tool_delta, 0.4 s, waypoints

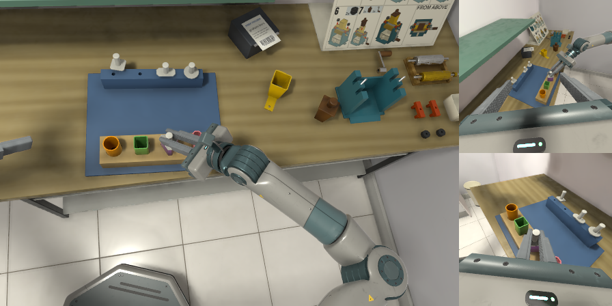R -31 813 312, -68 59 44, 54 0 84, 17. L -291 553 241, 70 51 50, 60 -4 -80, 128. Base. Camera 1773, 15 94 32, 99 -16 0

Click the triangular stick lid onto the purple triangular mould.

R499500500501497502516 L500498502500500500500 B500500500
